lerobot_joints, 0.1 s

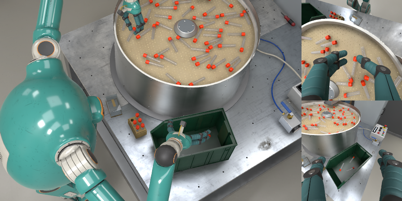R joints 35 69 12 134 -100 74 -84, 459 -227 1106, 65 50 -57, 68 -71 15, 126, tips 0 -75 146, 12 74 147, -12 74 147. L joints 102 94 -78 100 -57 84 145, 447 327 1053, -2 -31 -95, -45 85 -27, 22, tips 0 20 146, 12 -19 146, -12 -19 147. Torso joints 457. Base. Camera 13 -798 2522, 22 45 -87, 93 -37 4
{"right_j1.pos": 35.4, "right_j2.pos": 69.0, "right_j3.pos": 11.8, "right_j4.pos": 133.5, "right_j5.pos": -99.6, "right_j6.pos": 73.7, "right_j7.pos": -83.8, "right_grip.pos": 100, "right_thumb_x.pos": 0.0, "right_thumb_y.pos": -74.9, "right_thumb_z.pos": 145.6, "right_index_x.pos": 11.5, "right_index_y.pos": 73.6, "right_index_z.pos": 146.7, "right_middle_x.pos": -11.5, "right_middle_y.pos": 73.6, "right_middle_z.pos": 146.7, "left_j1.pos": 102.3, "left_j2.pos": 93.6, "left_j3.pos": -78.4, "left_j4.pos": 99.7, "left_j5.pos": -57.4, "left_j6.pos": 84.1, "left_j7.pos": 145.3, "left_grip.pos": 17, "left_thumb_x.pos": 0.0, "left_thumb_y.pos": 19.9, "left_thumb_z.pos": 145.9, "left_index_x.pos": 11.5, "left_index_y.pos": -19.0, "left_index_z.pos": 146.5, "left_middle_x.pos": -11.5, "left_middle_y.pos": -18.7, "left_middle_z.pos": 146.6, "t1.pos": 456.8, "forward.pos": 0.0, "left.pos": 0.0, "turn_left.pos": 0.0}

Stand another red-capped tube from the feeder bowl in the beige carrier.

{"right_j1.pos": 35.4, "right_j2.pos": 69.0, "right_j3.pos": 11.9, "right_j4.pos": 133.6, "right_j5.pos": -99.6, "right_j6.pos": 73.7, "right_j7.pos": -83.8, "right_grip.pos": 100, "right_thumb_x.pos": 0.0, "right_thumb_y.pos": -74.9, "right_thumb_z.pos": 145.6, "right_index_x.pos": 11.5, "right_index_y.pos": 73.6, "right_index_z.pos": 146.8, "right_middle_x.pos": -11.5, "right_middle_y.pos": 73.6, "right_middle_z.pos": 146.8, "left_j1.pos": 104.1, "left_j2.pos": 87.7, "left_j3.pos": -79.6, "left_j4.pos": 98.9, "left_j5.pos": -70.2, "left_j6.pos": 86.6, "left_j7.pos": 147.2, "left_grip.pos": 18, "left_thumb_x.pos": 0.0, "left_thumb_y.pos": 20.0, "left_thumb_z.pos": 145.9, "left_index_x.pos": 11.5, "left_index_y.pos": -19.2, "left_index_z.pos": 146.6, "left_middle_x.pos": -11.5, "left_middle_y.pos": -18.8, "left_middle_z.pos": 146.7, "t1.pos": 456.6, "forward.pos": 0.0, "left.pos": 0.0, "turn_left.pos": 0.0}
